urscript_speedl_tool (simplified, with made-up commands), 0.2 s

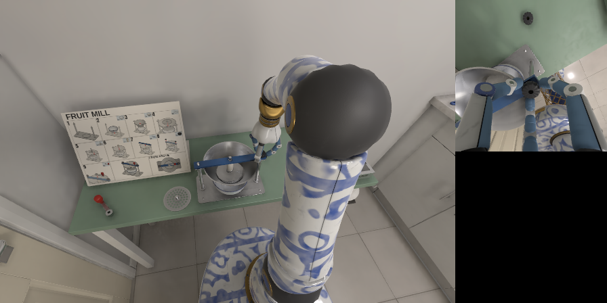R 120 546 451, -1 100 1, 58 1 -82, 34, tips 0 -24 146, 20 13 147, -25 12 147. Base. Head -11 50. Camera 1548, 0 77 64, 100 0 0

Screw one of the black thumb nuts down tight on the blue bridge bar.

speedl(in_tool([0.000, 0.000, 0.002, -0.01, 0.04, -2.00]), a=5)
rq_move(192)
set_thumb([0.000, -0.005, 0.005])
set_index([0.010, -0.001, 0.000])
set_middle([0.007, 0.003, -0.001])
set_base([0.000, 0.000, 0.00])
set_head([0.00, 0.00])
